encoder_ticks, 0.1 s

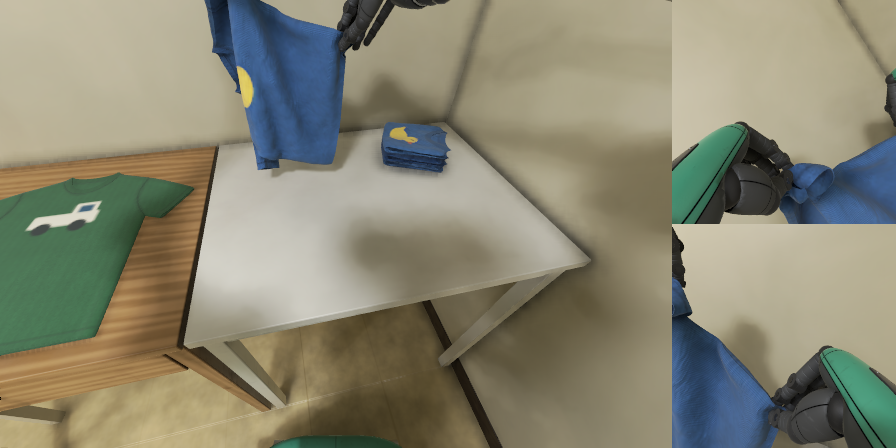R joints 126 34 -100 81 86 -32 52, 706 -14 301, 28 52 -81, 90 15 41, 0, tips 16 37 125, 22 50 125, 5 47 125, -12 47 122, -27 49 110. L joints 104 39 -48 80 67 -67 12, 694 171 397, 46 -19 -87, -79 35 -50, 0, tips 18 -54 119, 21 -64 127, 4 -53 124, -12 -50 122, -28 -52 109. Torso joints 166. Base. Head 0 34. Camera 186 0 405, 67 0 -74, 0 -100 0
3479,2431,906,2964,3023,1688,2638,0,16,37,125,22,50,125,5,47,125,-12,47,122,-27,49,110,3227,2492,1506,2963,2806,1290,2180,0,18,-54,119,21,-64,127,4,-53,124,-12,-50,122,-28,-52,109,166,0,0,2048,2048,2440

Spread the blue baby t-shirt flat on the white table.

3501,2394,884,2933,2928,1685,2692,0,18,60,116,20,38,121,5,42,123,-12,48,122,-27,50,110,3223,2485,1490,2960,2730,1318,2242,0,20,-77,104,19,-33,114,5,-45,120,-12,-50,122,-28,-52,109,166,0,0,2048,2047,2440
